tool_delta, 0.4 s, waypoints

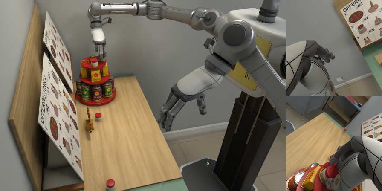R -214 665 1309, -2 100 -1, 29 -1 -96, 27, tips 15 27 134, 26 70 135, 7 71 135, -11 47 60. L 123 433 516, 0 100 0, 90 0 43, 104, tips 9 10 133, 25 -112 135, 7 -113 135, -11 -113 131. Base. Camera 948, 2 59 81, 100 -4 0

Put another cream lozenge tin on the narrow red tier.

R500500501500500500503t500499500i500502500m500502500r500499500 L500500500500500500500 B500500500
